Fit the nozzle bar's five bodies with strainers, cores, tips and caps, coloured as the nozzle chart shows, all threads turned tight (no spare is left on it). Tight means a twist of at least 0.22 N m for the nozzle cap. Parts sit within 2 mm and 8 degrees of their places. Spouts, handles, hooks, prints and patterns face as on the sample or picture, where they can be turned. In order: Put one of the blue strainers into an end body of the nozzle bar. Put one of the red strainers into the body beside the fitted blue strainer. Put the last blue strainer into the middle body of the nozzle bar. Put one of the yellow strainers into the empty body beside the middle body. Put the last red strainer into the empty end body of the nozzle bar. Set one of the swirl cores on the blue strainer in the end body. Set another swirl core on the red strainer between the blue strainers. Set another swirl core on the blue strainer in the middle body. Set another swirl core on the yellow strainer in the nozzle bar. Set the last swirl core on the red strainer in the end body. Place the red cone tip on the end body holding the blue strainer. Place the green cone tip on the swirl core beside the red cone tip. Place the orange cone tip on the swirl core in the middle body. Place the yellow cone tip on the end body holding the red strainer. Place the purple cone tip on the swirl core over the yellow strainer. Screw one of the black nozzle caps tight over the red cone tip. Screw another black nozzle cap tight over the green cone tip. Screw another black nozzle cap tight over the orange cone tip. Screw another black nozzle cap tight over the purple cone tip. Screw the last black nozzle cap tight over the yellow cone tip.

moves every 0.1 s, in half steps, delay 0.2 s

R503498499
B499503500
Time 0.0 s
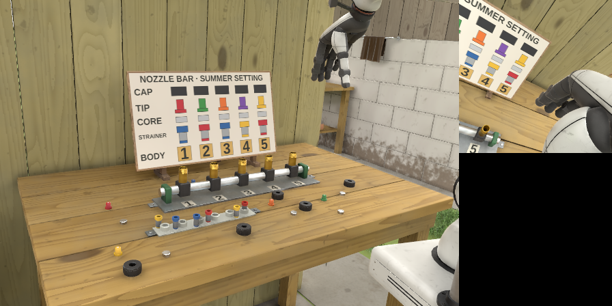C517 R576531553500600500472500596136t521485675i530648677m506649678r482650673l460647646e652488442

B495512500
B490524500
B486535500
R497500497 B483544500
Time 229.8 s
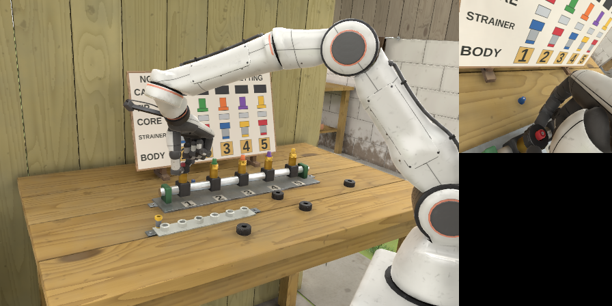C517 R472598519501600503536497593014t521542654i525590656m509564589r485561580l469559572e558506448

R502498496498514499500
R503498499500496500500
hold
hold
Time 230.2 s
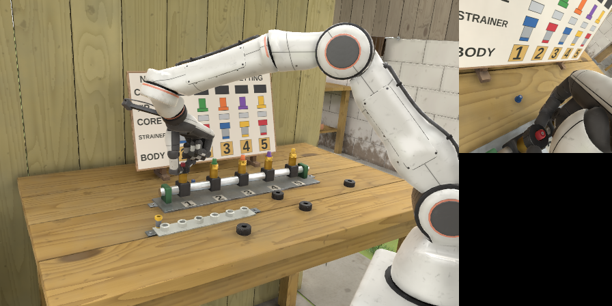C517 R472598519502600503543497590014t521542654i525590656m509564589r485561580l469559572e555508449

R500498500
hold
R500498500500506500500t508520492
R501498498500518500500
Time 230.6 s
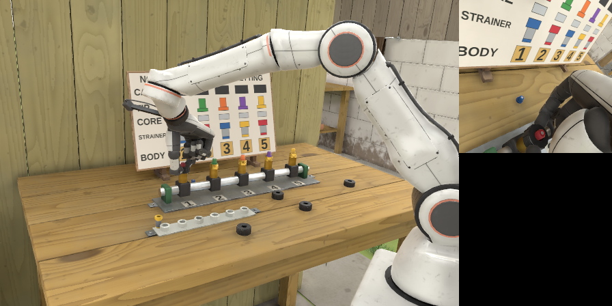C517 R472598519501600503538497592014t522541654i525590656m509564589r485561580l469559572e557507448

R501498498499524502500
R501498498500518500500
R501498498500508500500
hold
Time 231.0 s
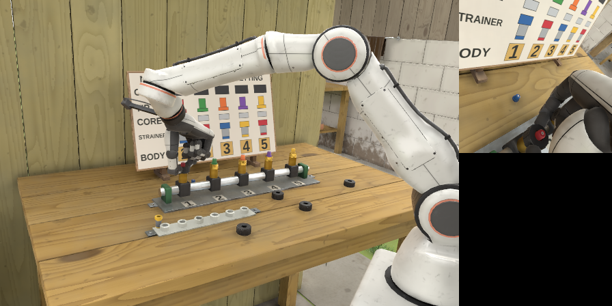C517 R472598519501600503548497588015t522541654i525590656m509564589r485561580l469559572e554509449

hold
Rt506513495i502488495
R503496499t501503499i500497499
Rt500499500i500501500
Rt500499500i500501500
Rt501498500i500501500
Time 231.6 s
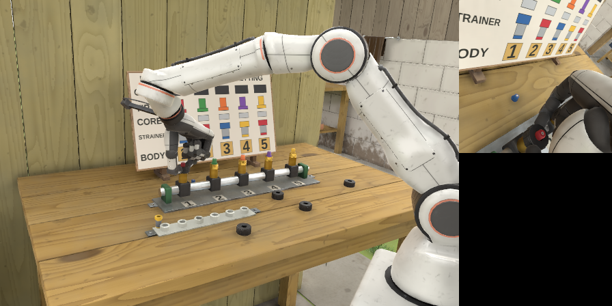C517 R472598519502600503549497587015t522541654i525590657m509564589r485561580l469559572e554509449

Rt500498500i499502500
Rt500493500i499507499m500499504r500499502l500499502
Rt500492501i499509499m500498509r500499505l501496504
Rt501496500i499507499m500497511r500498505l500499506
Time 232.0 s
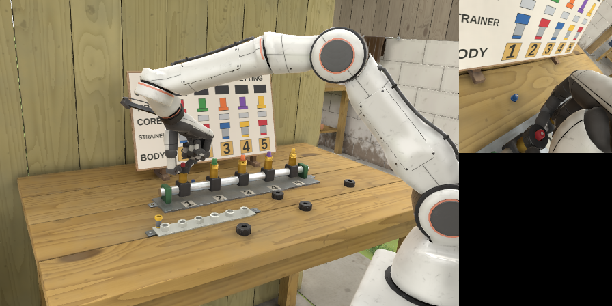C517 R472598519502600503550497587020t522538654i524594657m509564589r485561580l469559572e553510449

Rt501499500i500502500m500499510r500498509l501499504
Rm500500507l501499508
Rm500501505r500499507
Rr500500503l501498504
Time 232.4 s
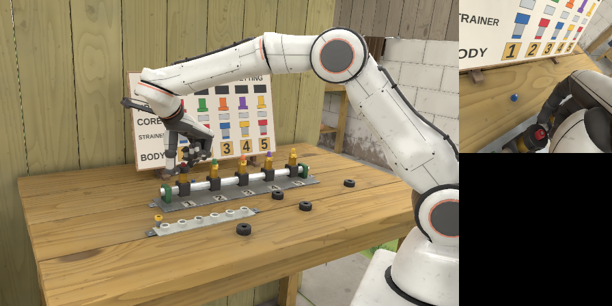C517 R472598519502600503550497587027t523533655i523601656m509561603r486558589l469556579e553510449

R504498502r500500503l501500502
hold
hold
hold
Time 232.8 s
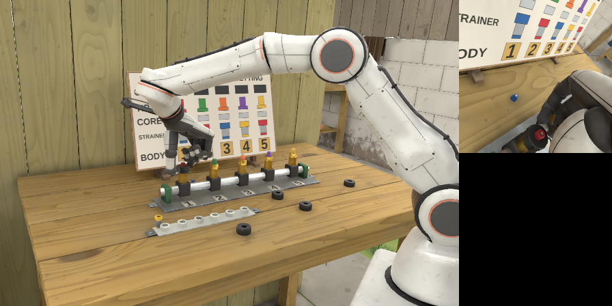C517 R472598519502600503550497587028t523533655i524601656m509562605r486557593l470555584e553510449

R502476501
R504454500500498500500
R510444491500490500500
R517448486500478500500
R522466479500470500500
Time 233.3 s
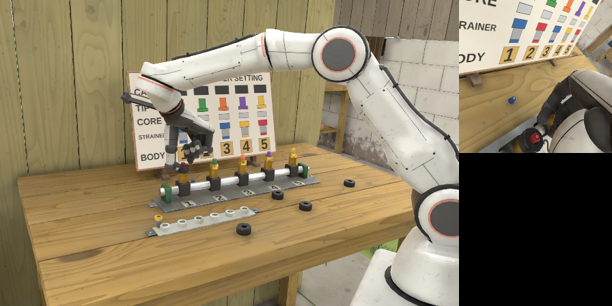C517 R473592519502600503548497587028t523533655i524601656m509562605r486558594l470555585e556507448

R525484476500466500500
R525496476500464500500
R527498477500464500500
R527498477500466500500
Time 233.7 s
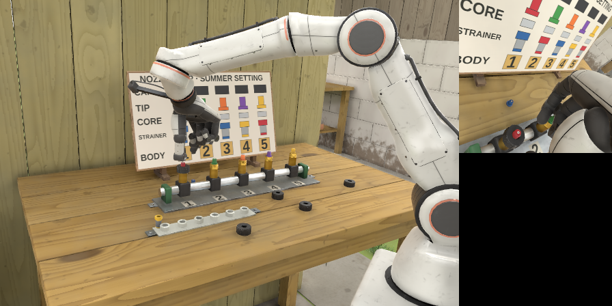C517 R477586514501600503527497596028t523533655i524601656m509562605r486558594l470555585e569498443

R526498474500466500500
R526498474499466502500
R528498475499464502500
R527500477500464500500
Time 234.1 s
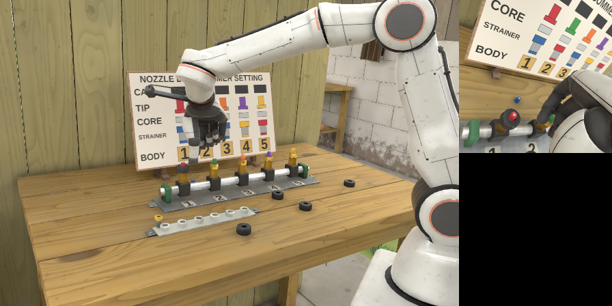C517 R482586509501600504503496600028t523533655i524601656m509562605r486558594l470555585e579493440

R527502477498466499500
R526504479498466499500
R526506479499466502500
R525510476499464502500
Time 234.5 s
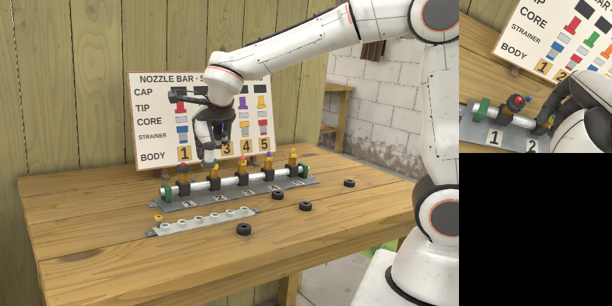C517 R488587503500600503472497596028t523533655i524601656m509562605r486558594l470555585e594489434

R525512476500464500500
R527512477500466500500
R525514476497466501500
R525516476497464501500
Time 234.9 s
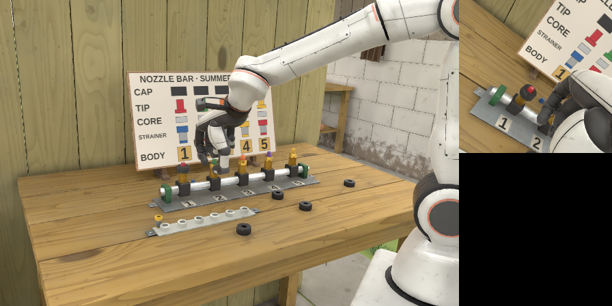C517 R492589499499600503450497586028t523533655i524601656m509562605r486558594l470555585e602488431

R525518476498464499500
R525516476498466499500
R525516476497466501500
R525516478497466501500
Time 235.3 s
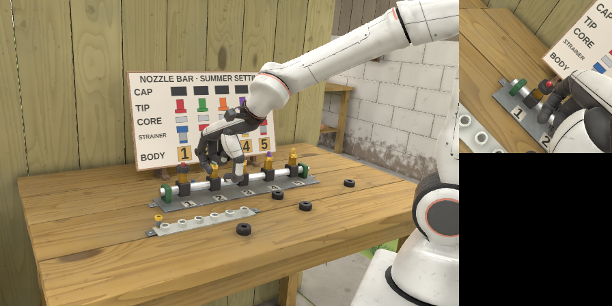C517 R498593492499600503426497567028t523533655i524601656m509562605r486558594l470555585e611487427

R522514479497468501500
R519514480498470499500
R519514480498472499500
R520514478497470501500
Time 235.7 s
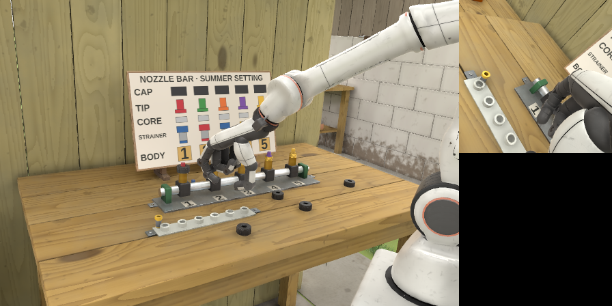C517 R503596488498600502413497549028t523533655i524601656m509562605r486558594l470555585e614488425

R523516477496466500500
R524516475496464498500
R524516475498464499500
R524518475497464501500
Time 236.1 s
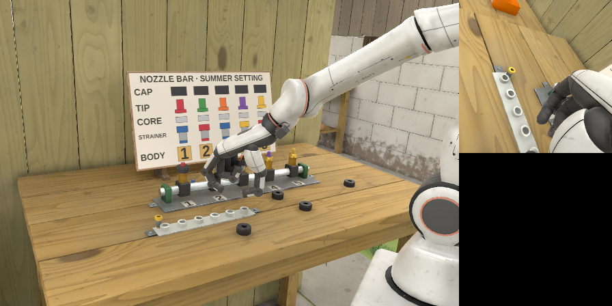C517 R508600484498600502404497528028t523533655i524601656m509562605r486558594l470555585e615488424

R521516476497466501500
R519514480498470499500
R515512485498478499500
R511508489496484498500
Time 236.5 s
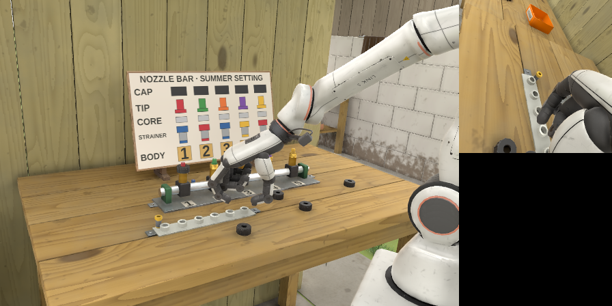C517 R513604478497600501400497498028t523533655i524601656m509562605r486558594l470555585e614488424

R507502494
R503500499498498499500
hold
hold
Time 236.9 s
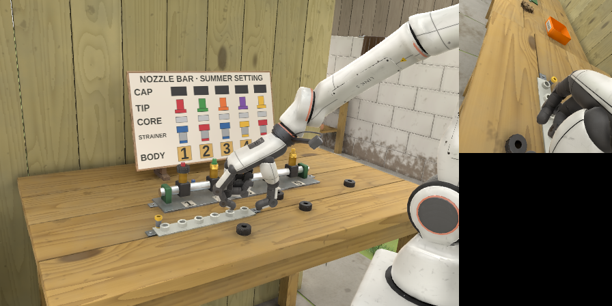C517 R515605476498600500401498489028t523533655i524601656m509562605r486558594l470555585e613488425

hold
hold
R500500500
hold
R500500500
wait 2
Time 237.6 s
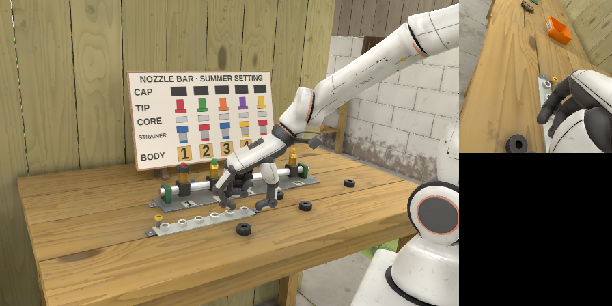C517 R515606476498600500401498489028t523533655i524601656m509562605r486558594l470555585e613488425

R501514498
R500528496500498500500
R500540496
R499542497501498503500
R498540499
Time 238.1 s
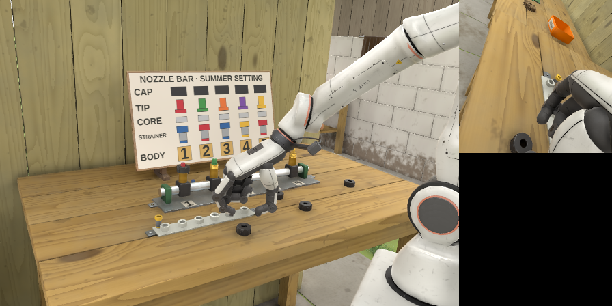C517 R514610475498600499401498488028t523533655i524601656m509562605r486558594l470555585e611488426

R500534500t501505500i500497500
R502526501t501507500i500495500
R502518501
Ri501495500
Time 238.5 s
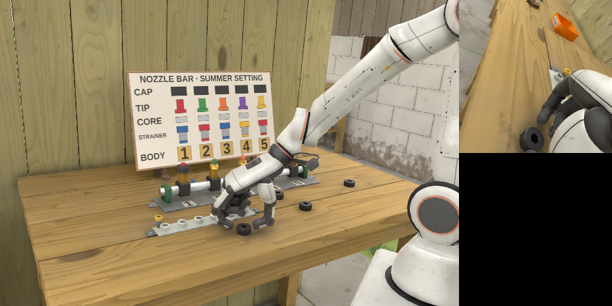C517 R514618475498600500401498487025t523535655i524599656m509562605r486558594l470555585e606487431

Rt500502500i500495500
Ri500495500
Rt500497500i500499500
Rt500501499i500497499m500500499r500500498l500500499
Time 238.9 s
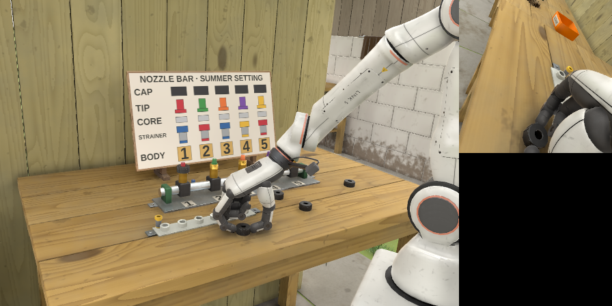C517 R514620475497600500401497487017t524539655i524593657m509562605r486558594l470555585e605488432

Rt500505497i501495497m500499495r500500496l501500496
Rt501508497i502492496r500500496
Ri501493497m500500495r500500496l501501496
R500496500t501508498i501492498m500500495r500500496l501501496
R502478501r500501496
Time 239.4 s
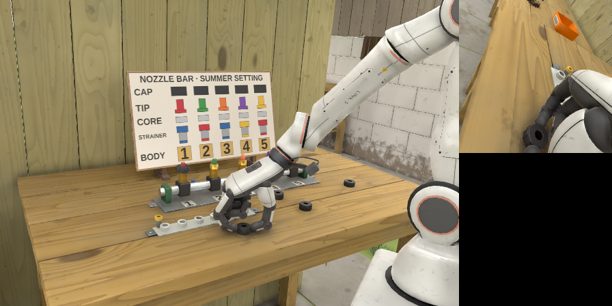C517 R514620475497600500401497487015t524540653i525591655m509561600r486557590l470556581e605488432

R499456506500502500500m500500496r500501496l501501497
R492438529500508500500t501509498i502491497m500500496r500501496l500501497
R482432553500514500500
R476432572500518500500m500500496r500501496l500501497
